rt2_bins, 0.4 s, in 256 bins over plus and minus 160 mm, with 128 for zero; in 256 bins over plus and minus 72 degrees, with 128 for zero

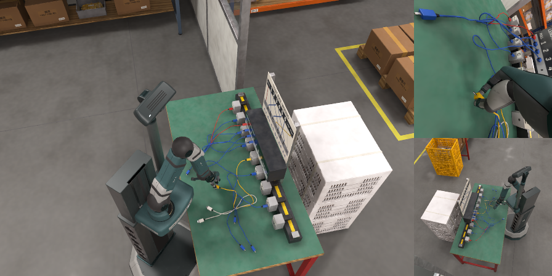R 181 349 42, 32 -13 -94, -16 97 -19, 2, tips 14 34 125, 17 57 126, 7 45 63. Base. Camera 722 -526 1874, -34 50 -80, 84 54 -2

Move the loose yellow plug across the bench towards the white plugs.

0 126 128 113 128 128 128 255 128 128 128 128 128 128 128 128 128 128 128 128
